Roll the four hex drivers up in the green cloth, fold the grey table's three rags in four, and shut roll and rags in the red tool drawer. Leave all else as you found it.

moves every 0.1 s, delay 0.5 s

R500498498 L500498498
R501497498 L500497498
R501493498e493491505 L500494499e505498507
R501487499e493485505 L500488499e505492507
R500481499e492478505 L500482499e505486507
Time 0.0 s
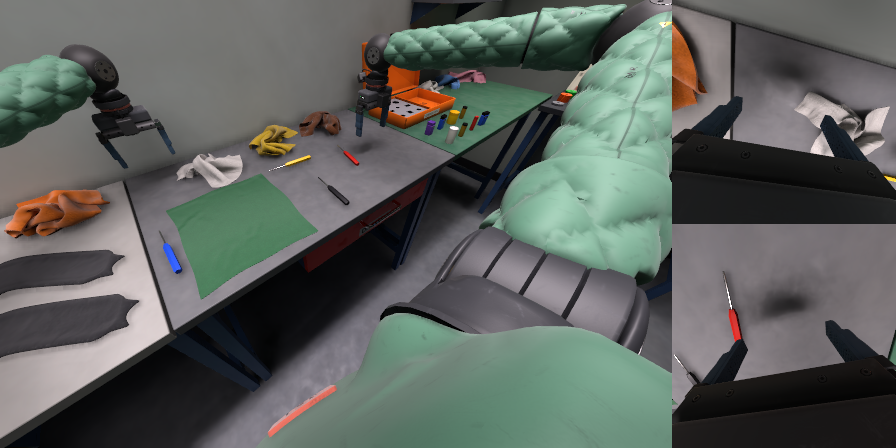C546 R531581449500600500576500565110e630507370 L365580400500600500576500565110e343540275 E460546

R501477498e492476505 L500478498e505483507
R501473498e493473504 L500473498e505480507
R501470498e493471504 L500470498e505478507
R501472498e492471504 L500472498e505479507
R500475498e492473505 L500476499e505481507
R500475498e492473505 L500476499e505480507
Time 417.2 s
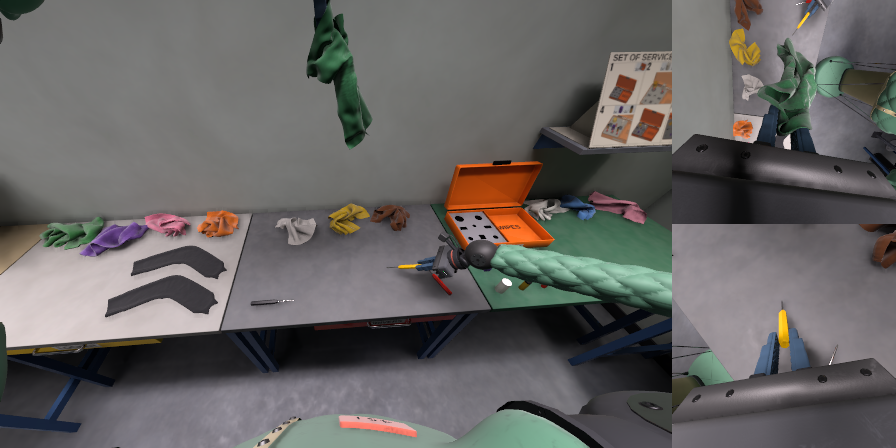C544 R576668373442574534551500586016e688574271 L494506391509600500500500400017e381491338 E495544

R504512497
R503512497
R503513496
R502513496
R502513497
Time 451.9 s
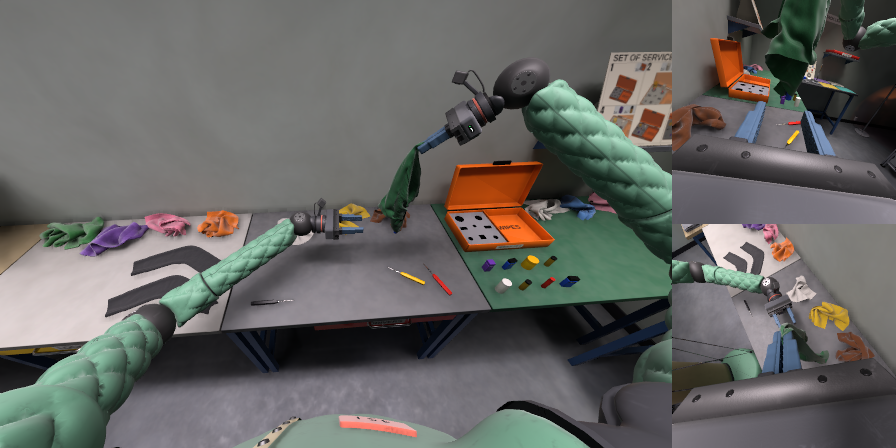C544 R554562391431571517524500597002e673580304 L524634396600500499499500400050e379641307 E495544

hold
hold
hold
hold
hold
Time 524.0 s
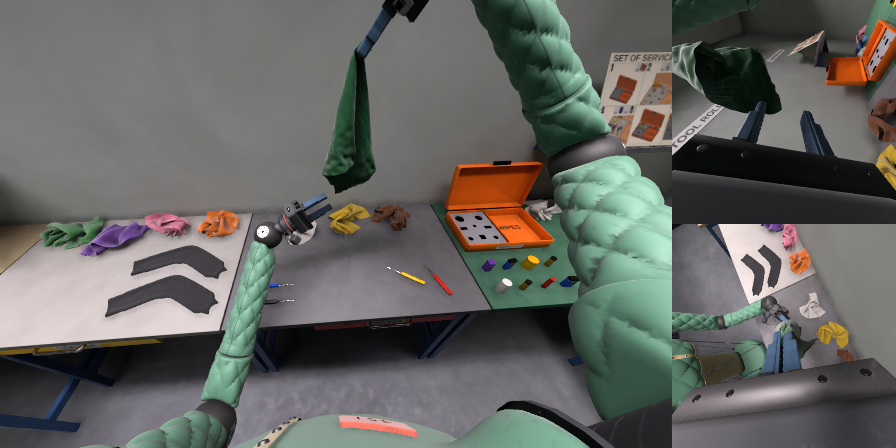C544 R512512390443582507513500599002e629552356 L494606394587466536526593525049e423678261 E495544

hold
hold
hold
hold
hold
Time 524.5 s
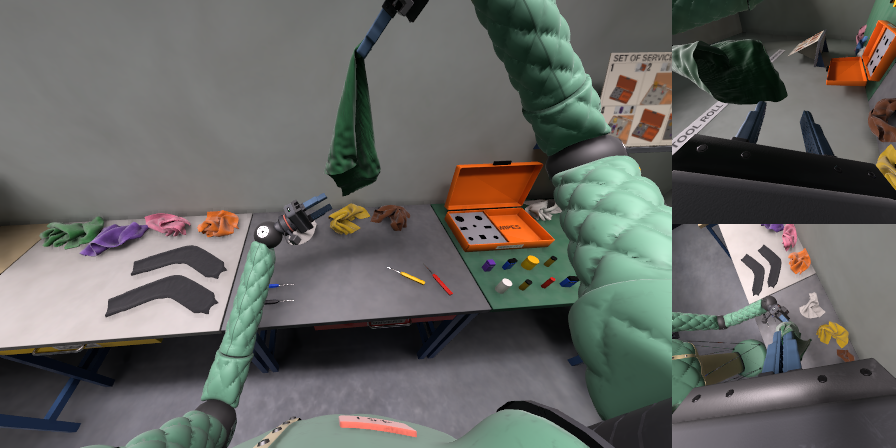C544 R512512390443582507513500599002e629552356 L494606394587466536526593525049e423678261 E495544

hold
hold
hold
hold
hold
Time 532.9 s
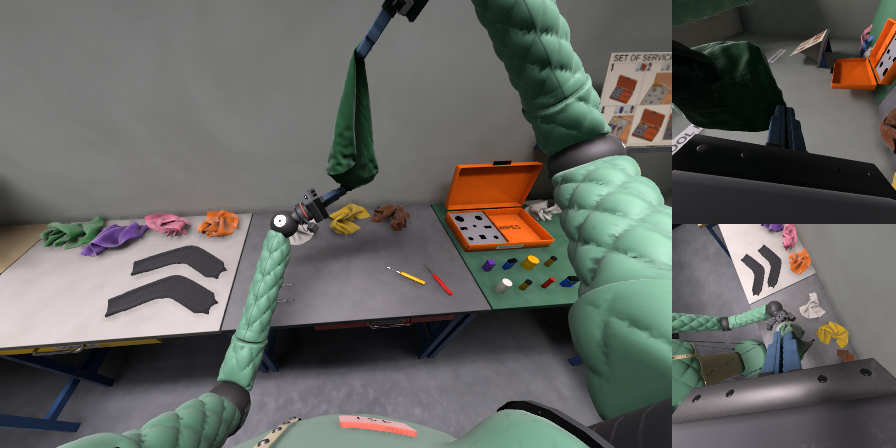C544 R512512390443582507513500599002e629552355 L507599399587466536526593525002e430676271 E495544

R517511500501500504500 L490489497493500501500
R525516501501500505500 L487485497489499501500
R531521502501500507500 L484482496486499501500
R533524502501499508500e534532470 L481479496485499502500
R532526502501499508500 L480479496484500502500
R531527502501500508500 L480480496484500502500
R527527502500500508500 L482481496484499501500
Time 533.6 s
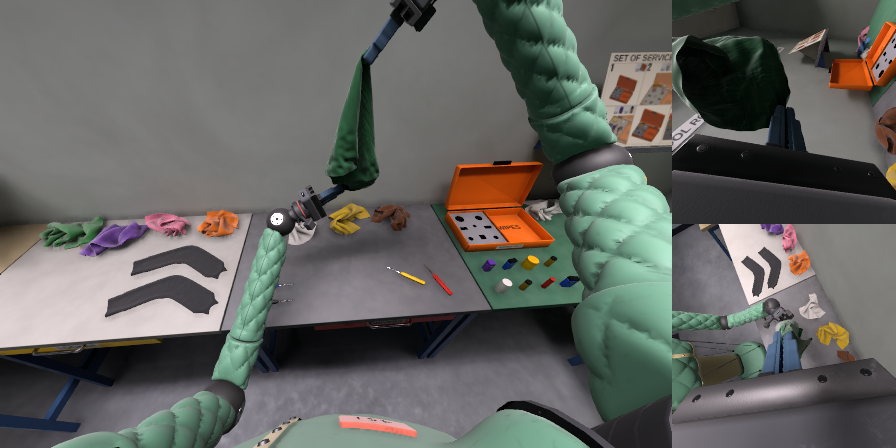C544 R519516390439579508513500599002e636558350 L504596399587471540525595516002e424675272 E495544

R526527502501500508500 L483480496484499501500
R523527502501500508500 L484481496484499502500
R521528501501499508500 L484480496483500502500
R517528500501499508500 L485481496483500502500
R515529501501500508500 L486481497484499501500e491486524
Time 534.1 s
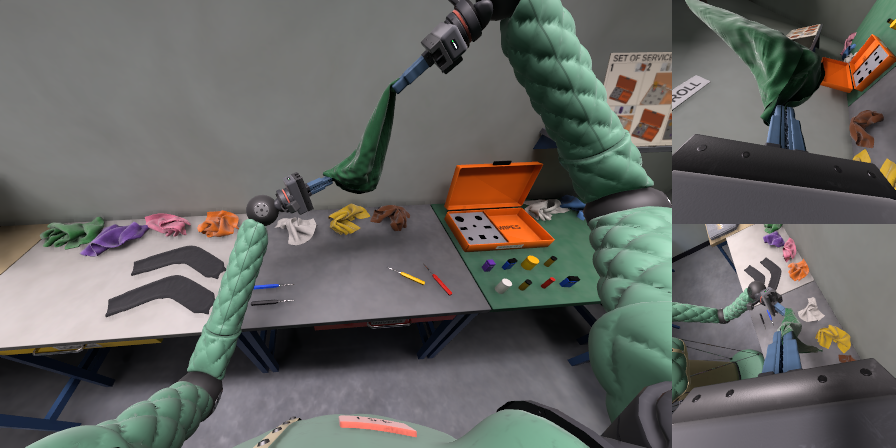C544 R535531392428569509513500599002e653574334 L495586397587486547522597489002e409670278 E495544

R511528500501500508500 L489481496484499501500e494486524
R509528500501500508500 L490481496484500502500e494484526
R505529499501500508500 L491481497484500502500
R502530499501500508500 L492483498484499502500
R499530499501499509500 L493483498483499502500
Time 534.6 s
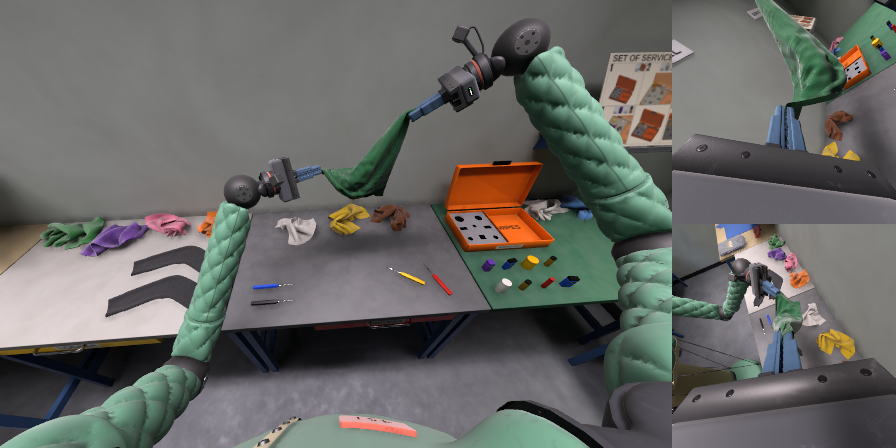C544 R546547394418557510512500599002e664586317 L487576396587504550520589460002e400663287 E495544

R497529499501499509500e498527483 L494482497483500502500
R496529499501500510500e496527483 L494482497484500502500
R494530498501500510500 L494482497484499502500
R493530497501500510500 L495483497484499501500
R490531497501500510500 L495483497484500501500e500479527
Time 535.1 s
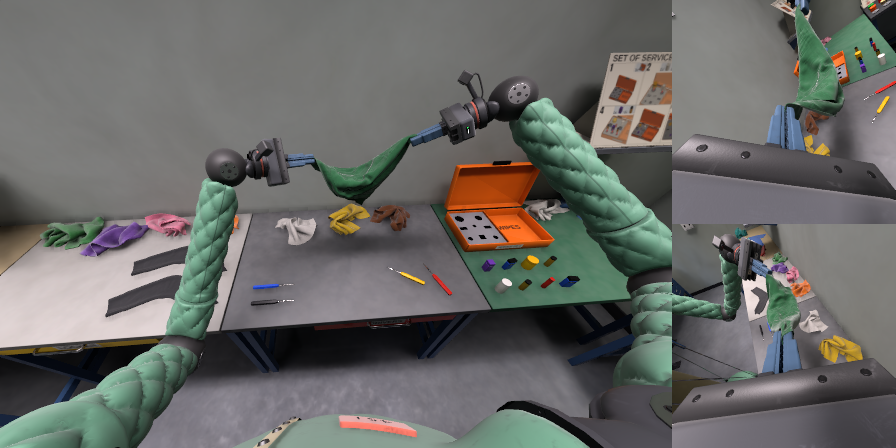C544 R549561394411545510511500599002e667598304 L483569395586519548518576438002e396655300 E495544

R489532498501500510500 L495483497484500502500e501478527
R487532498501500510500 L496482497483500502500
R485532498502500510500 L496483497483499502500
R483533497502499510500 L496483496483499502500
R481533497501499510500e472539490 L496483496484499502500
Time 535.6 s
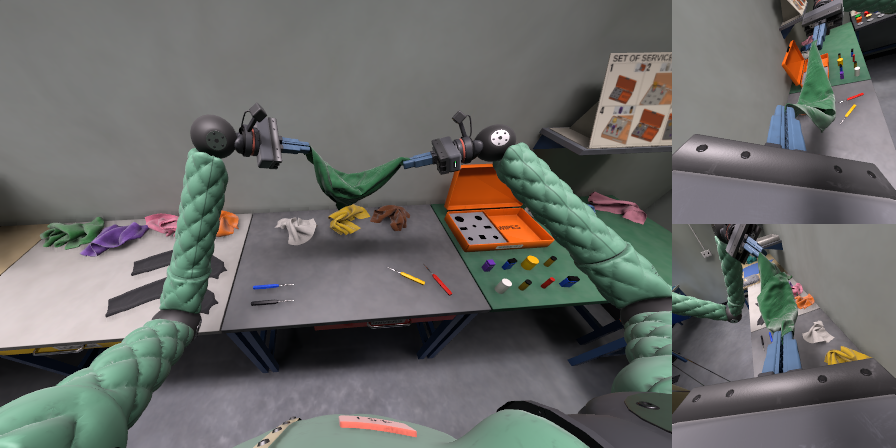C544 R546577394405529510511501599002e665612294 L481561395585534541516556419002e393644312 E495544

R479532497501500510500e471537491 L496484496484500502500
R477532496501500510500 L497484496484500501500
R475534496501500510500 L498484496484500501500
R474531497501500509500 L499485497485499502500e494476516
R476526497501500507500 L498488497487499502500e484474511
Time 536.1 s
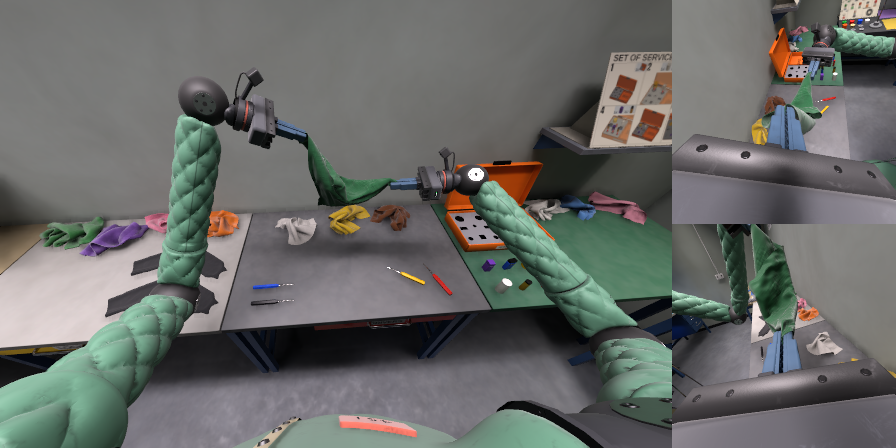C544 R539595393401511510510500600002e655631286 L480553393583548530516530406002e392632324 E495544

R482518497501500505500 L497490497491500501500e486481507
R488510497500500503500 L498493497495500500500e495490504
R494504498500500502500 L500496498
hold
hold
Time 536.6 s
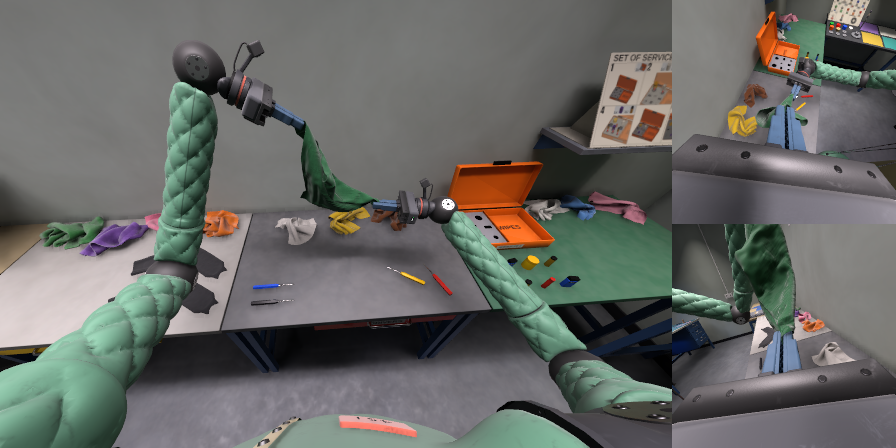C544 R527611392401494510510500600002e639649280 L479546392581557516517505402002e389619332 E495544

hold
hold
hold
hold
R500498499 L498498498
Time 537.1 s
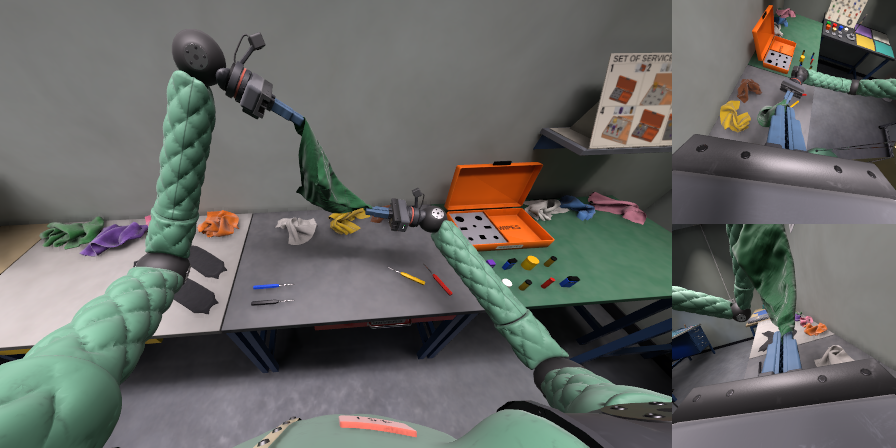C544 R524615392401491510510500600002e635653278 L480545392581558514517500401002e388617333 E495544

hold
hold
hold
hold
hold
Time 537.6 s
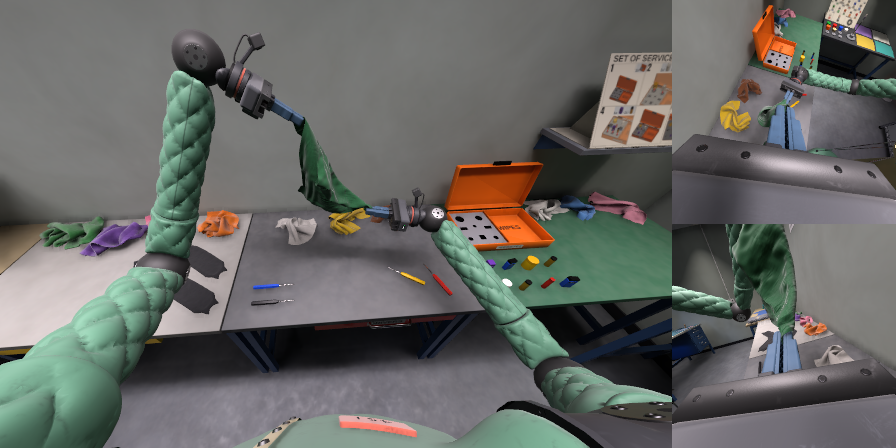C544 R524615392401491510510500600002e635653278 L479545392581558514517500401002e388617333 E495544

hold
hold
hold
hold
hold
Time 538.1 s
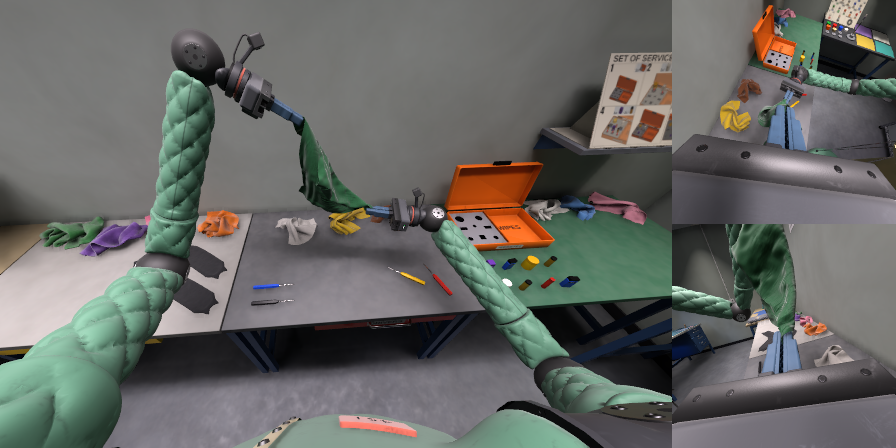C544 R525614392401491510510500600002e635653278 L479544392581558514517500401002e388617333 E495544

hold
hold
hold
R499499499500500500528
hold
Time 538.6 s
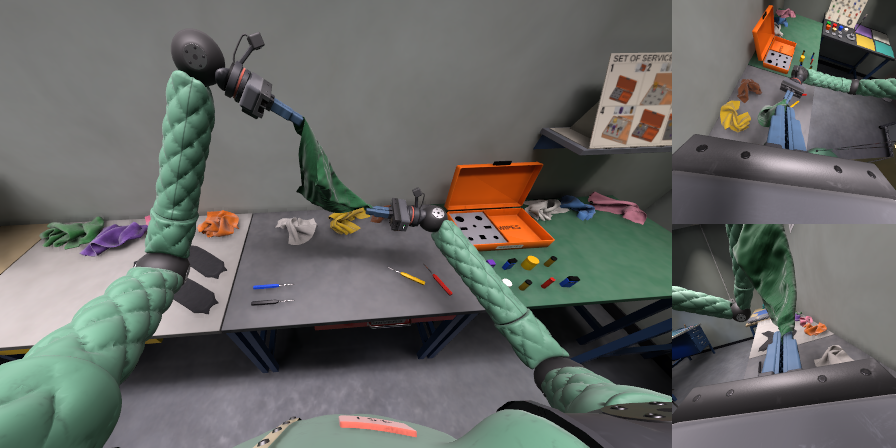C544 R525614392401491510510500600002e635653278 L479544392581558514517500401002e388617333 E495544

hold
hold
hold
hold
R500498498500500500510
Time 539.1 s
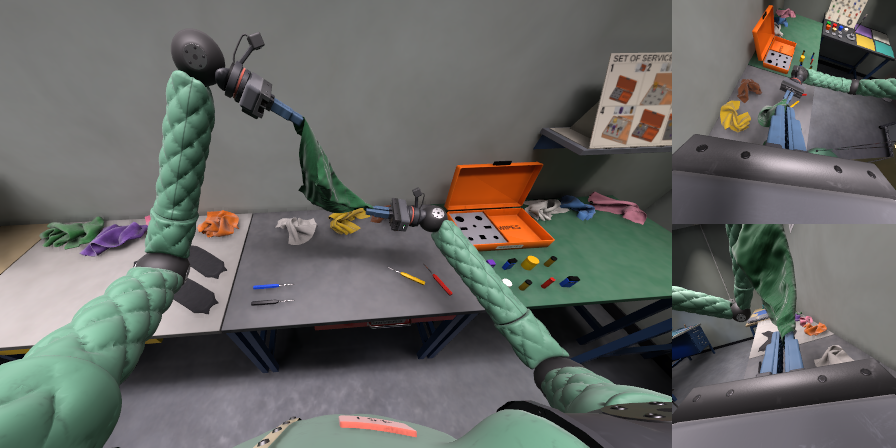C544 R525615392401491510510501600027e635653278 L479544392581558514517500401002e388617333 E495544

R504496494
R509493490500500499520
R512492487
R512492488501500500500
R507495492
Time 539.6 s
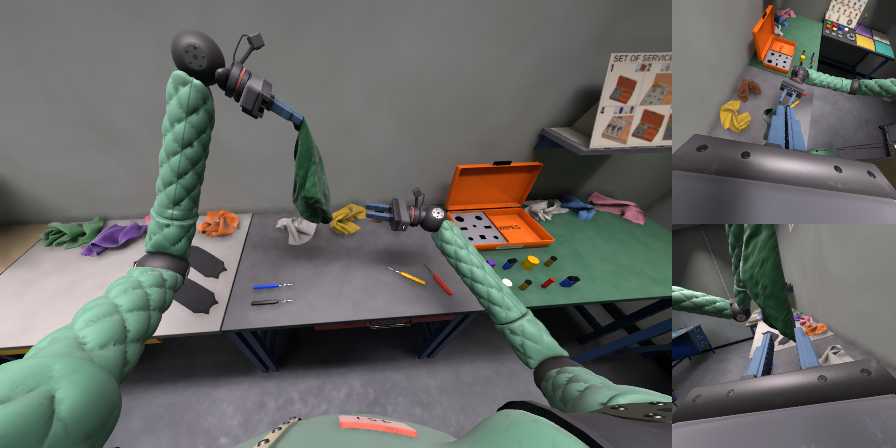C544 R525615392401491510510501600030e635653278 L479544392581558514517500401002e388617333 E495544

L498499499
hold
hold
hold
hold
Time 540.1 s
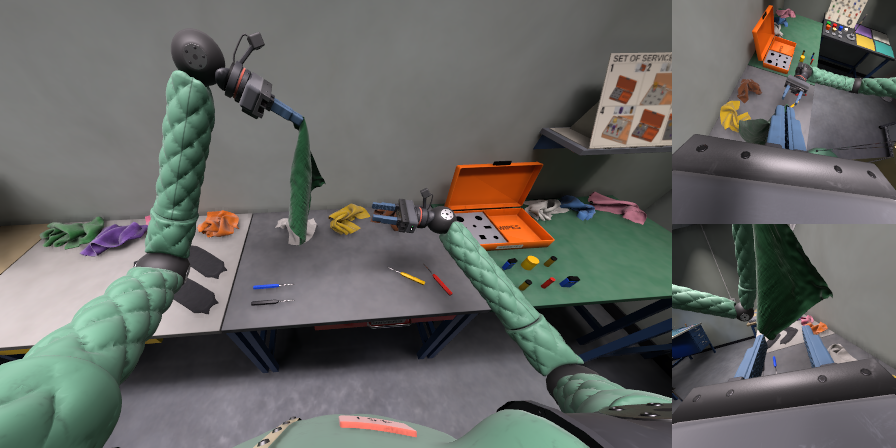C544 R530612388401491510510500599050e639651274 L479544392581558514517500401002e388617334 E495544

hold
hold
hold
hold
hold
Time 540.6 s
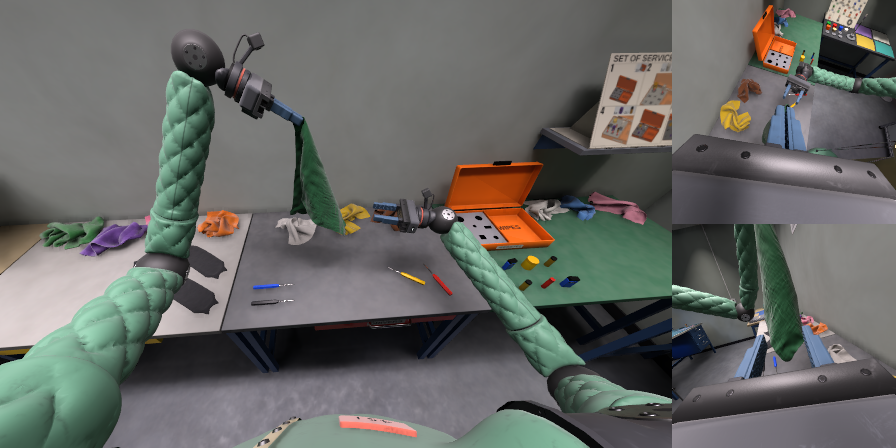C544 R530612388401491510510500600050e639651274 L479545392581558514517500401002e388617333 E495544

hold
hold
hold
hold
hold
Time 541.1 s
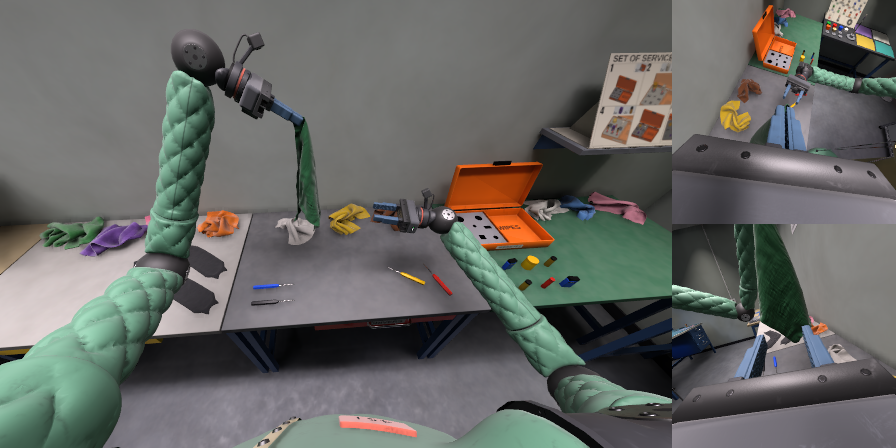C544 R530612388401491510510500600050e639651274 L479545392581558514517500401002e388617333 E495544

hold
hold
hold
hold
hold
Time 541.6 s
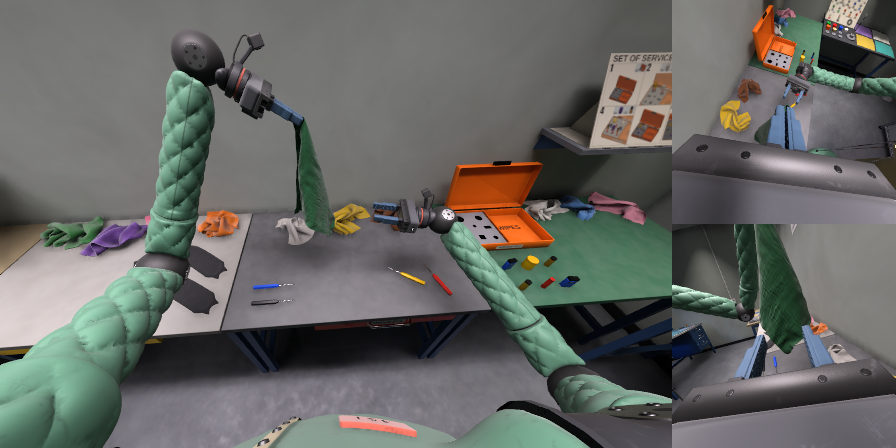C544 R530612388401491510510500600050e639651274 L479545392581558514517500401002e388617333 E495544

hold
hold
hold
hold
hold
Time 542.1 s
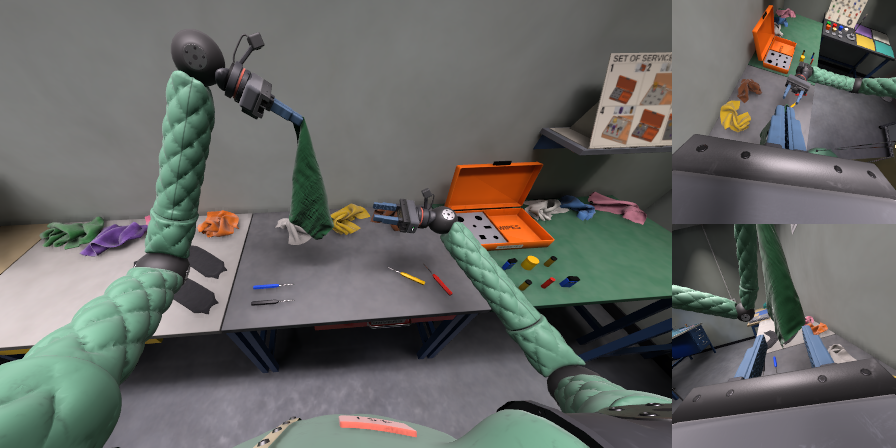C544 R530612388401491510510500600050e639651274 L479545392581558514517500401002e388617333 E495544

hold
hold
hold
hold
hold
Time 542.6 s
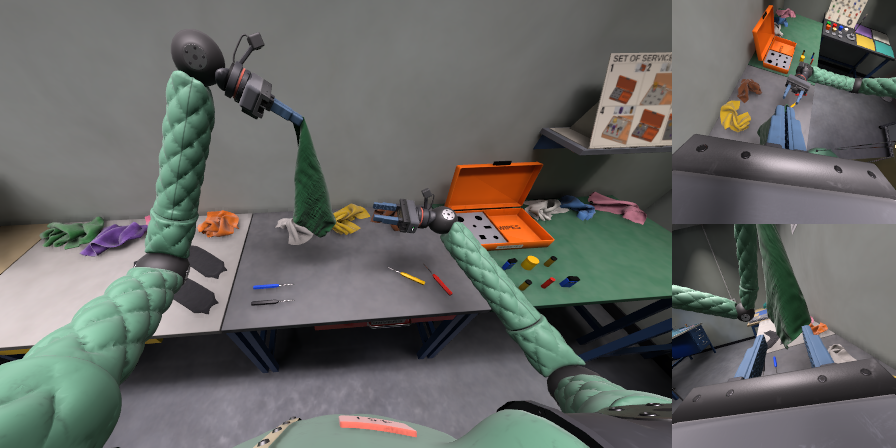C544 R530612388401491510510500600050e639651274 L479545392581558514517500401002e388617333 E495544

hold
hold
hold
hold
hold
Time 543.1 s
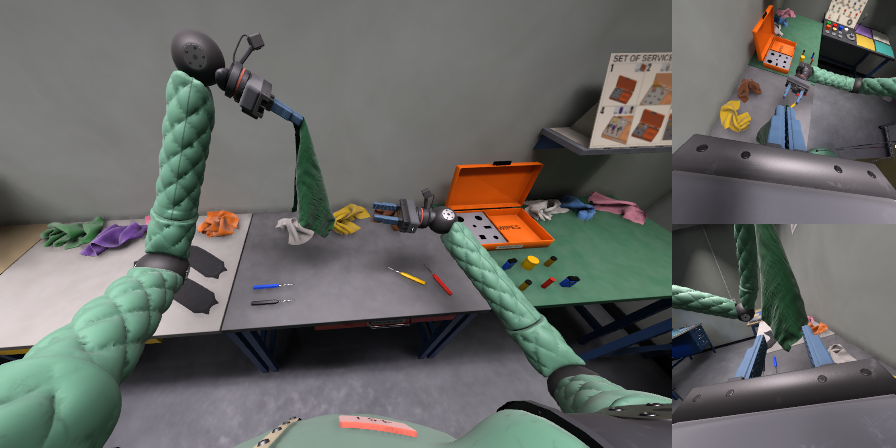C544 R530612388401491510510500600050e639651274 L479545392581558514517500401002e388617333 E495544

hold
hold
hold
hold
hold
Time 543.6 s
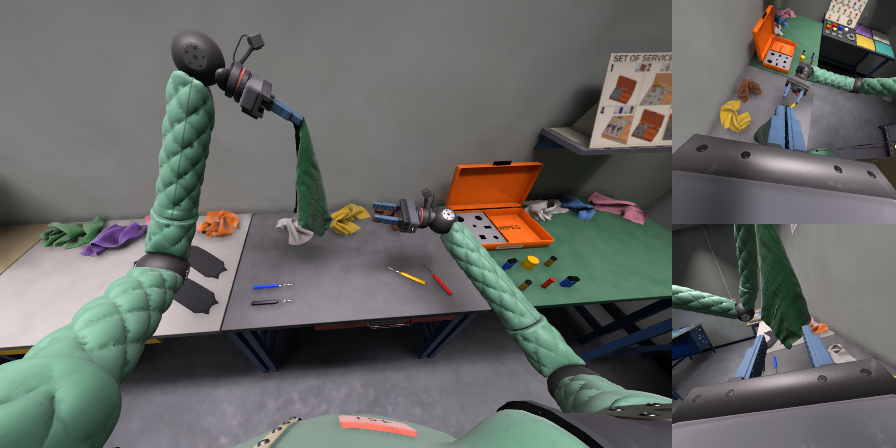C544 R530612388401491510510500600050e639651274 L479545392581558514517500401002e388617333 E495544

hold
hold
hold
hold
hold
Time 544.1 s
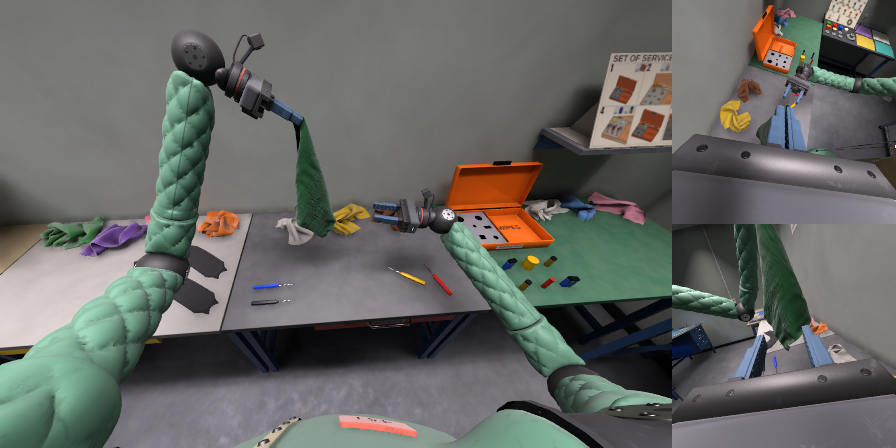C544 R530612388401491510510500600050e639651274 L479545392581558514517500401002e388617333 E495544

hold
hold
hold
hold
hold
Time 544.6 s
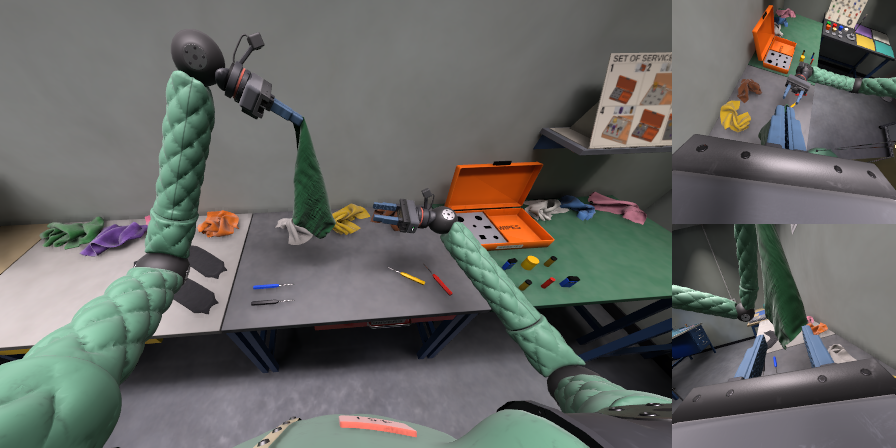C544 R530612388401491510510500600050e639651274 L479545392581558514517500401002e388617333 E495544

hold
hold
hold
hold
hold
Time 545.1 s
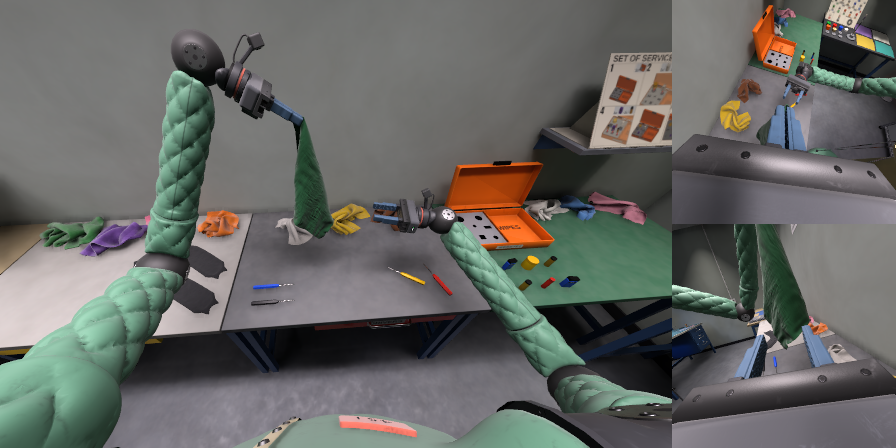C544 R530612388401491510510500600050e639651274 L479545392581558514517500401002e388617333 E495544

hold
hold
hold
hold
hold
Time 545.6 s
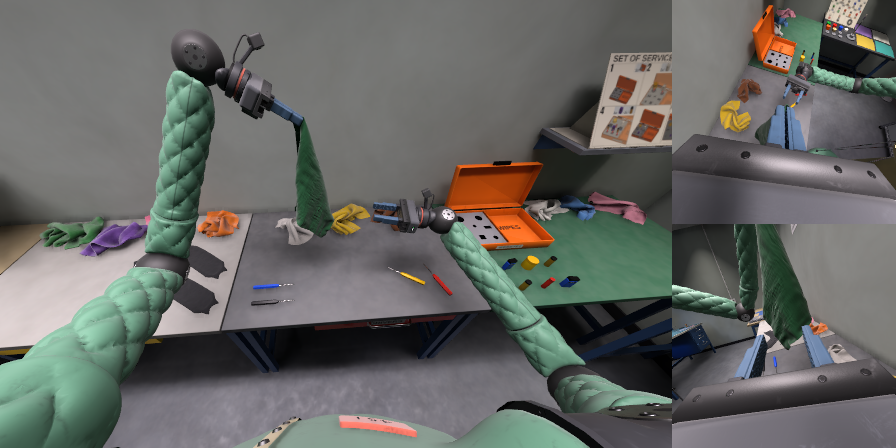C544 R530612388401491510510500600050e639651274 L479545392581558514517500401002e388617333 E495544

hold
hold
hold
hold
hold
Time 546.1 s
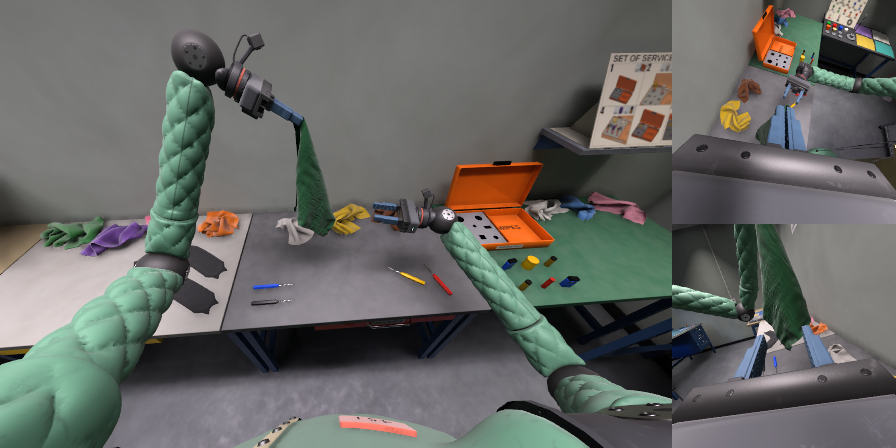C544 R530612388401491510510500600050e639651274 L479545392581558514517500401002e388617333 E495544

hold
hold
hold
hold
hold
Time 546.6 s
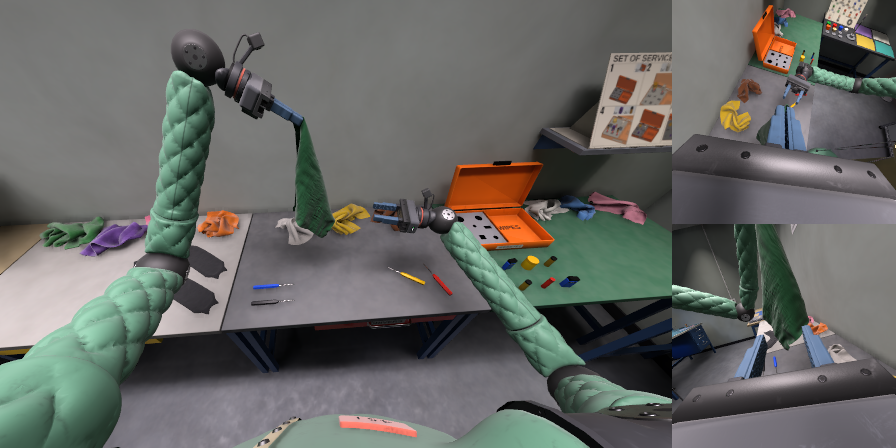C544 R530612388401491510510500600050e639651274 L479545392581558514517500401002e388617333 E495544

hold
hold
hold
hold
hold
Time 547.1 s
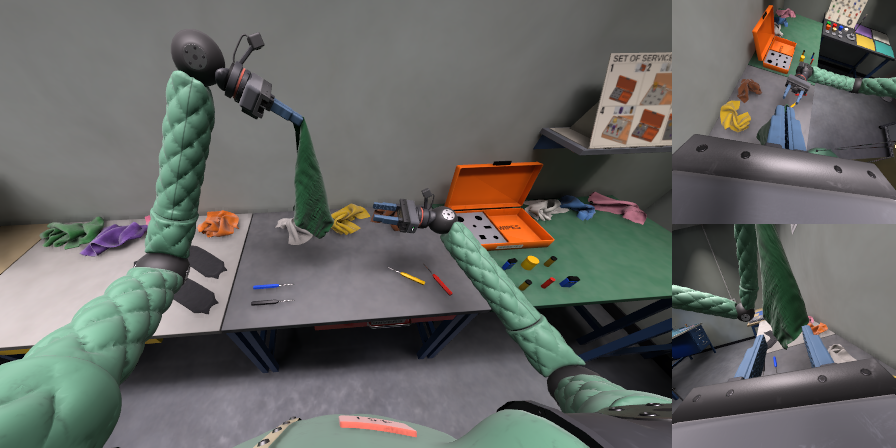C544 R530612388401491510510500600050e639651274 L479545392581558514517500401002e388617333 E495544

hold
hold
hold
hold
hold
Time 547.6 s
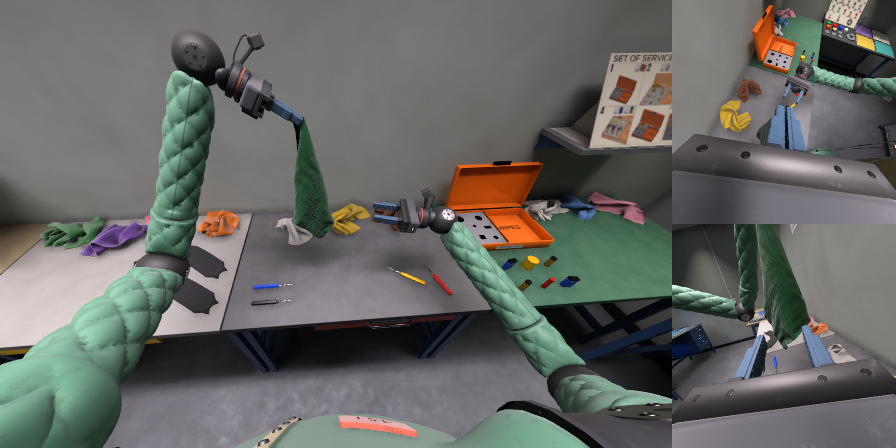C544 R530612388401491510510500600050e639651274 L479545392581558514517500401002e388617333 E495544

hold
R498499498 L498499499500499500500
R497499498 L497499500500498499500
R496500497500502500500 L495499502500495499500
R494500497500503501500 L494499503500492499500
R492501496500503501500 L493499505500490500500
R492502496500503501500e495505499 L492500505500489500500
R491502496500504501500e495504499 L491500506501488499500
R491502496501504501500 L491500506501488499500
R490501496501503501500 L491499506501488499500
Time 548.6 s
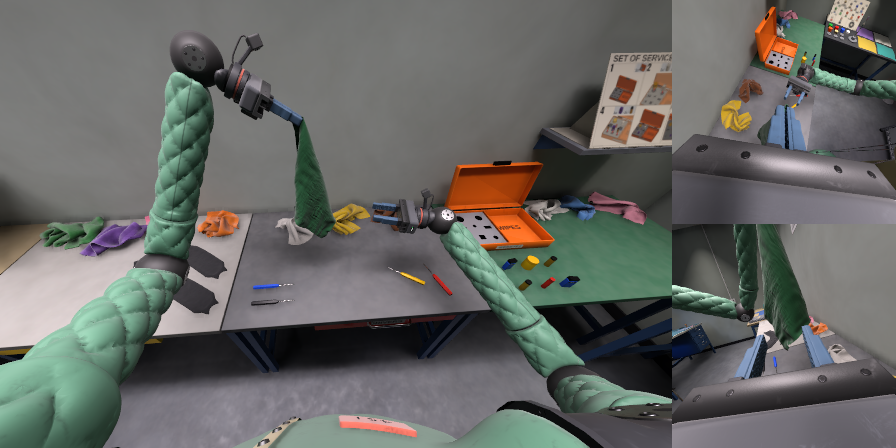C544 R529612387401491511511500599050e639652272 L478545393580557518522500402002e386618332 E495544

R490501497500503501500 L491499506500488499500
R490501497500504501500 L491500506500488499500
R490501497500504501500 L491500506501488500500
R489502497500504501500 L490500505501488500500
R489501498501504501500 L490499505501489499500
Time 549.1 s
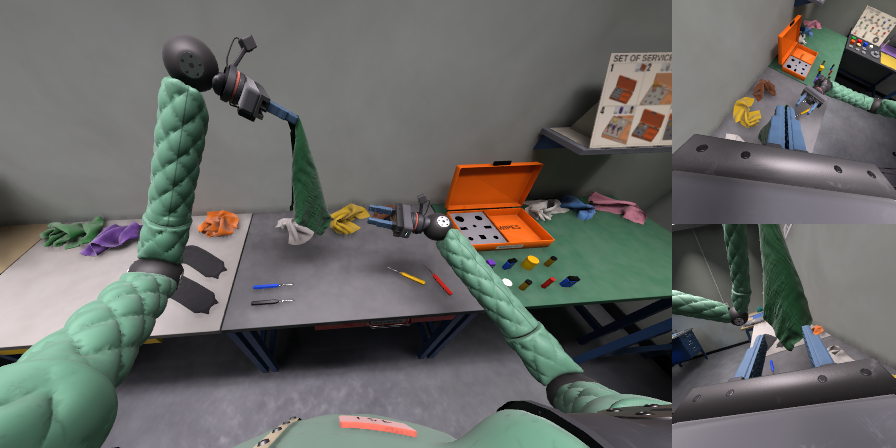C544 R525614386402489517517500598050e637655270 L475545397576556533540500409002e383619330 E495544

R489501498501503501500 L490500505500489499500
R489501498500503501500 L490500506500488499500
R488502498500504501500 L491500506501488500500e501503498
R488502498500504501500 L491500505501488500500
R488501498501504501500 L491499505501488499500
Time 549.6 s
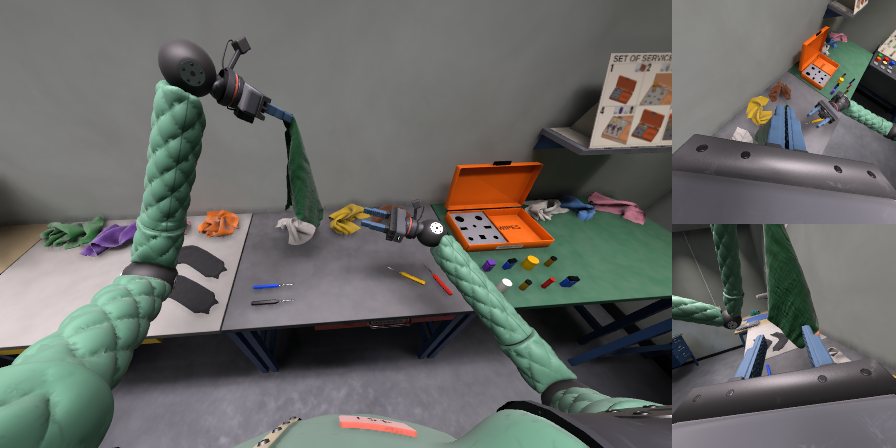C544 R520615385404487523524500597050e634658267 L470546401567555549559500419002e380619328 E495544

R489501498501503501500 L490499505500488499500
R488502498500504501500e492505503 L490500505500488499500
R487501498500504501500e493504503 L489499505501488500500
R487501499500504501500 L489500506501488500500
R488501499501503501500 L490499505501489500500
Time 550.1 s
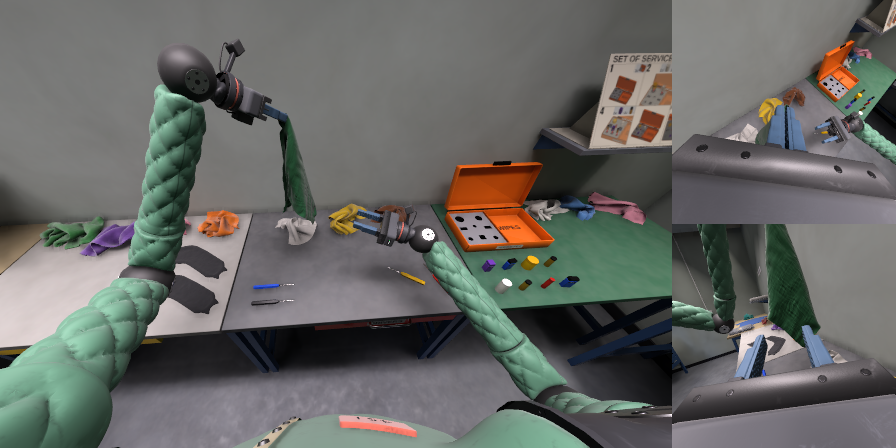C544 R515617385406485529530500596050e630661265 L466547404556554562574500433002e379620327 E495544

R488502499501503501500 L490500505500489500500
R487502499500504501500 L490500505500488500500
R487501499500504501500 L489500505501488500500
R486501499501504501500 L489500505501488500500
R486501500501503501500 L489499505501488500500
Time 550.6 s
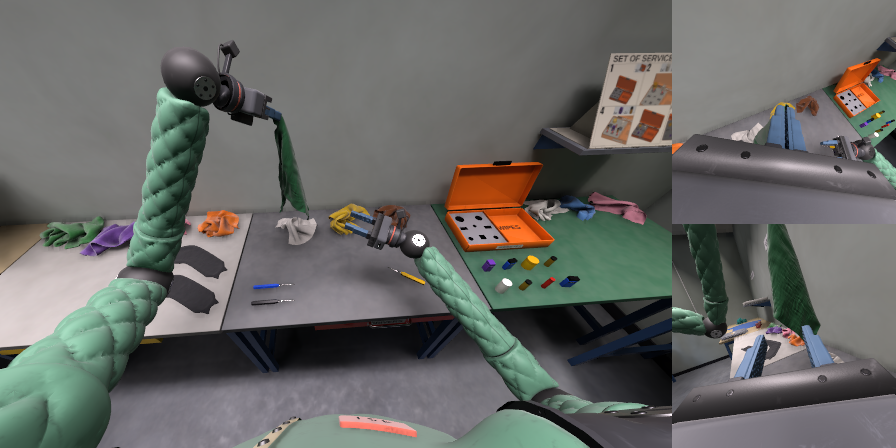C544 R509618385408483535536500593050e626663265 L461547408543553573586500450002e379620326 E495544

R486501500500503501500 L490499505501488500500
R486501501500504501500 L490499504500488500500
R485502501501504501500e490504507 L490499504500488500500
R485502501501504500500e489504508 L489499504501488500500
R485502502501503500500e487504508 L489500505501488500500
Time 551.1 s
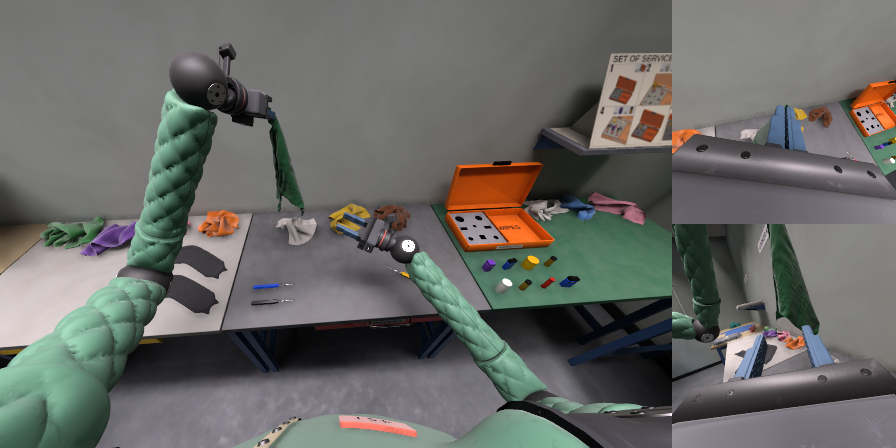C544 R502619385411481541542500591050e621666264 L456548411527552581595500468002e379619327 E495544

R484501502500503501500 L489500505501488500500
R484501502500504501500 L489499504500488500500
R484501502501504501500 L490500504500489500500
R484501502501503501500 L490499504501489500500
R483501503501503501500 L490500504501488500500
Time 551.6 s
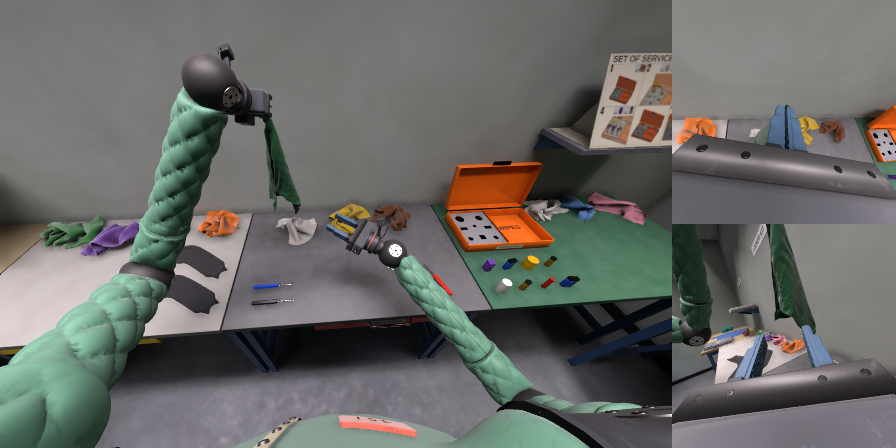C544 R495621386414479546547500588050e616668266 L451548414509552585599500489002e380618328 E495544

R483501503500504501500 L489499503501488500500
R483502503500504501500 L490499503500488500500
R483502503500504501500 L489499504500488500500
R482501503501503501500 L490499504501488500500
R483500503501503501500 L490500503501488500500
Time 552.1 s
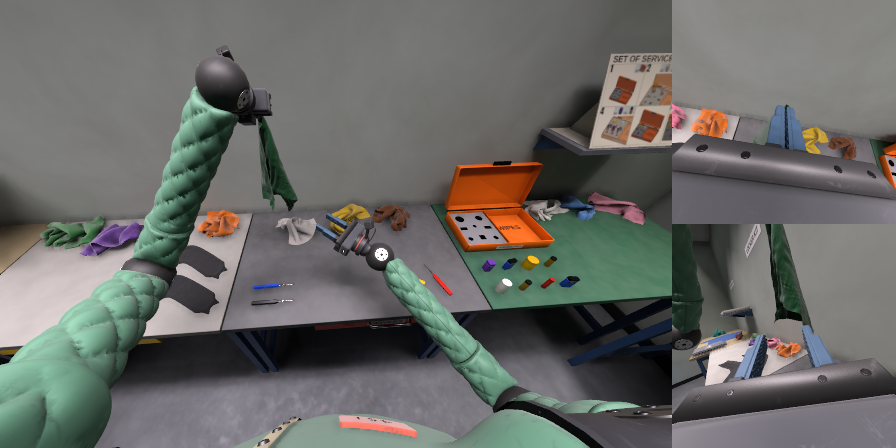C544 R487622388417477551552500585050e610670267 L446549418492551586600500509002e381616330 E495544

R484501503500503500500 L491500503500490500500
R486500503500503500500 L492499502500491500500
R490499502 L494498501500493500500
R494499500500502501500 L497498500501496500500
hold
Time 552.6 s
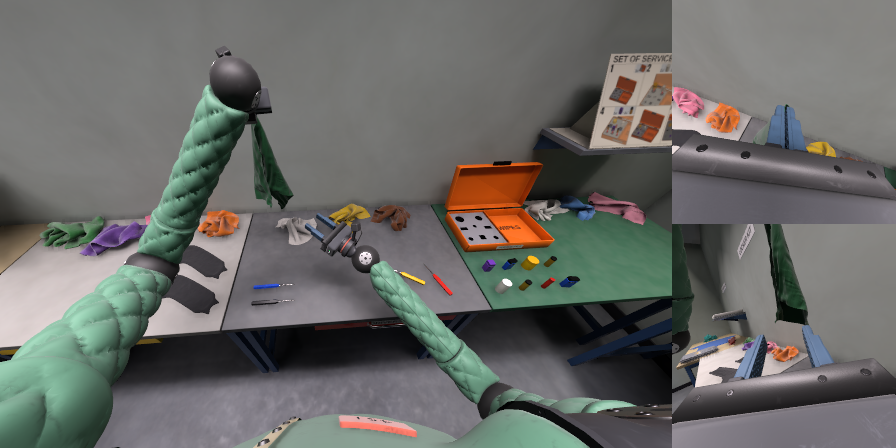C544 R478624390421475556558500582050e601673269 L440549420474550583595500530002e383614332 E495544

R499499498500500500500 L500499498500499501500
hold
L501498499500500500500
hold
hold
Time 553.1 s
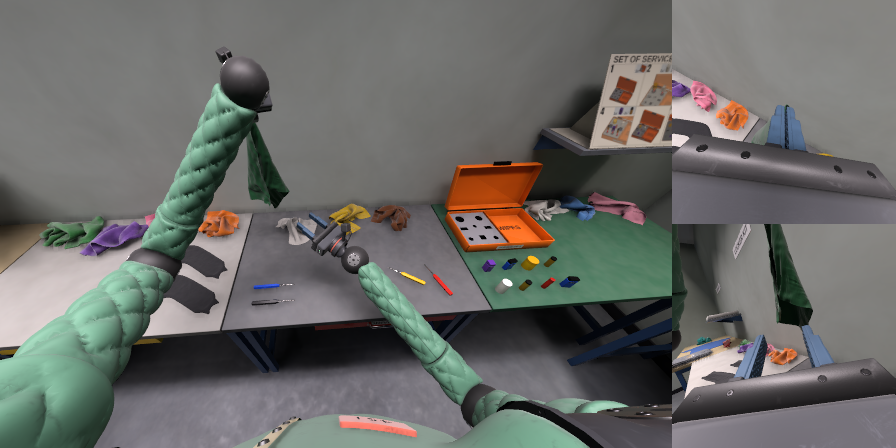C544 R472624392424474559561501579050e593676267 L437550422465550579591499541002e384613333 E495544

R501498499 L502498499
L503498499
R502498499
hold
hold
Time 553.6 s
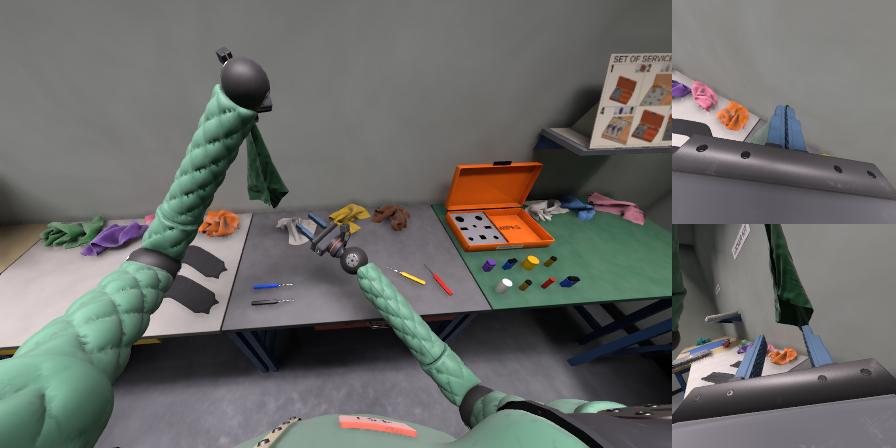C544 R472625392423474559561501580050e593676268 L437549422464550579591500542002e384613334 E495544

L501498498
hold
hold
hold
hold
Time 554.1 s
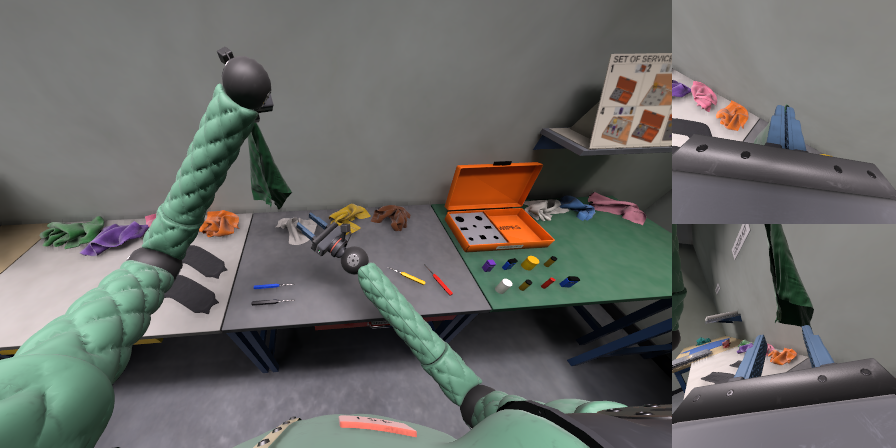C544 R473625392423474559561500579050e594675268 L437549422464550579591500542002e384613334 E495544

hold
hold
hold
hold
R500498498
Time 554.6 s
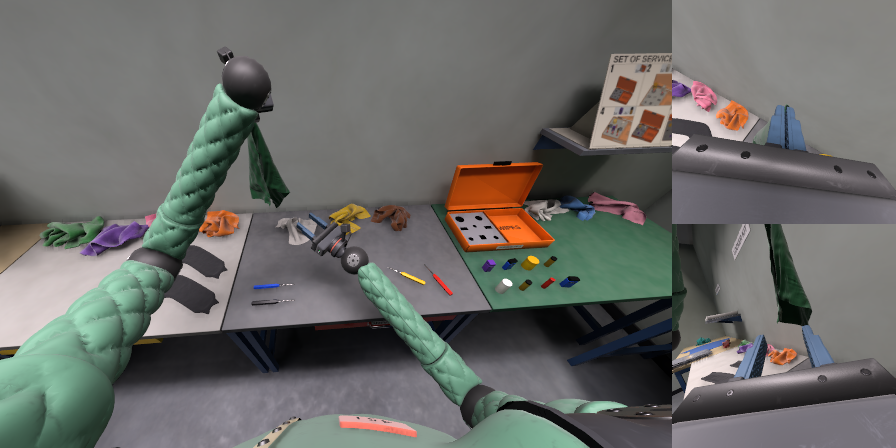C544 R473625392423474559561500580050e594675268 L438549422464550579591500542002e385613334 E495544

hold
hold
hold
hold
hold
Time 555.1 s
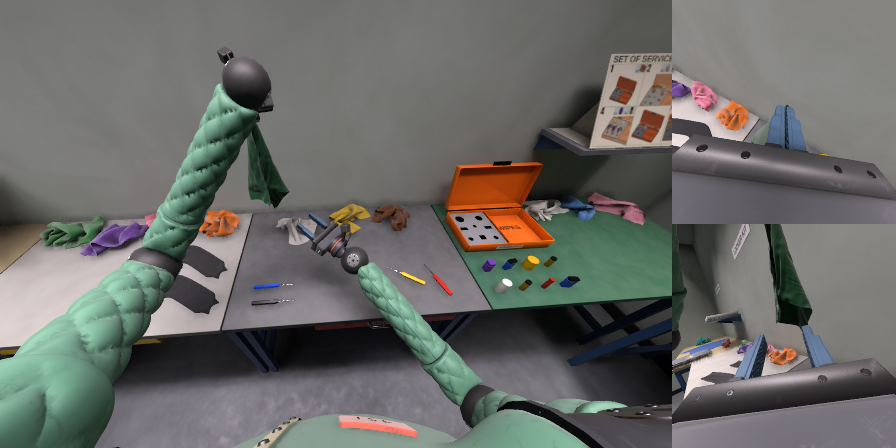C544 R473625392423474559561500580050e594675268 L438549422464550579591500542002e385613334 E495544

hold
hold
hold
hold
hold
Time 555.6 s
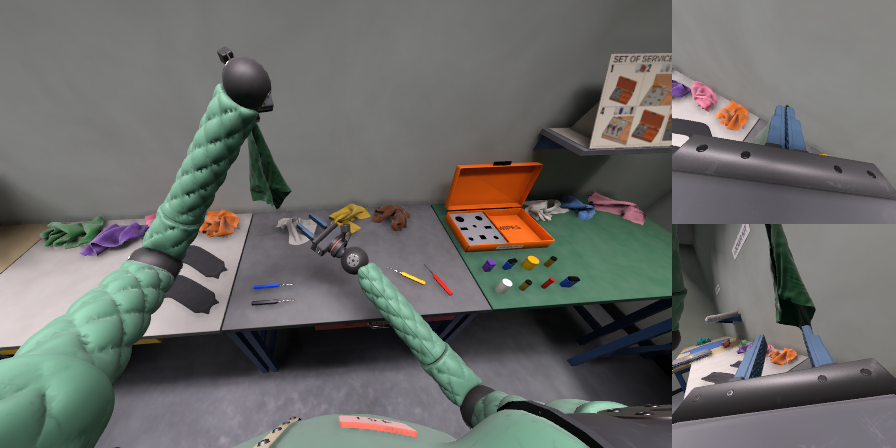C544 R473625392423474559561500580050e594675268 L438549422464550579591500542002e385613334 E495544

hold
hold
hold
hold
hold
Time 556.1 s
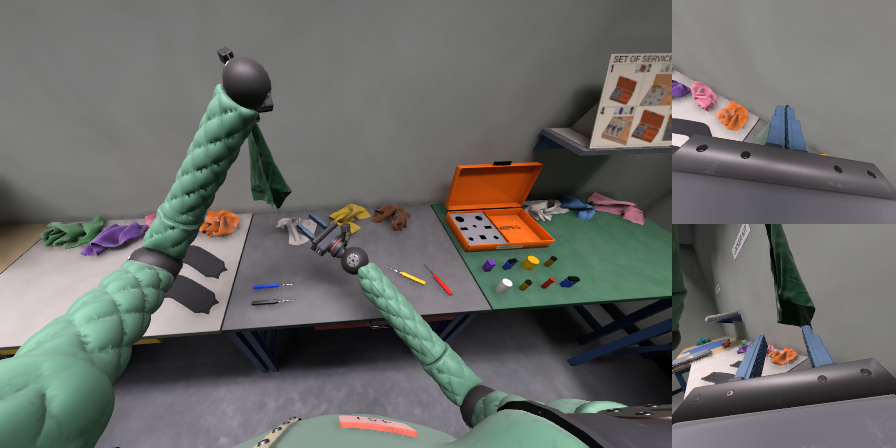C544 R473625392423474559561500580050e594675268 L438549422464550579591500542002e385613334 E495544

hold
R497498500
R494498502501500501497
R488498504e496497518
R483498507502500502495e484500515
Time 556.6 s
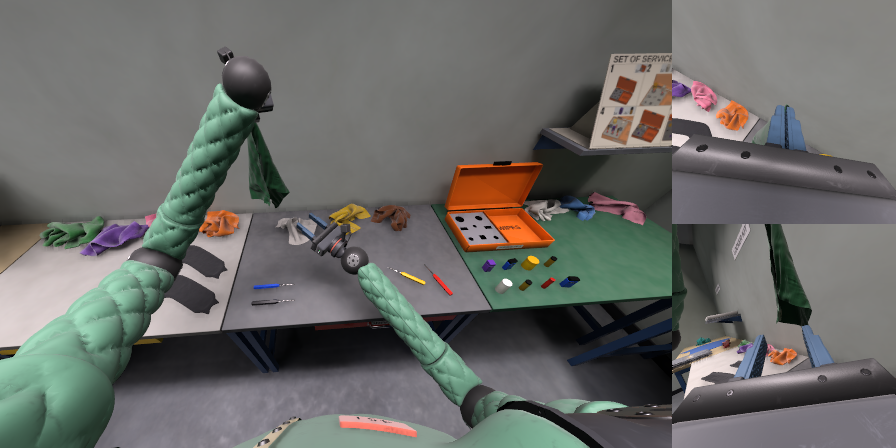C544 R473625392423474559561500580050e594675268 L438549422464550579591500542002e385613334 E495544

R477498508502500502500e467506508
R474498509502500503497e456508504
R473497509502500503500e448509499
R473497510502500503496
R474498511502501502500
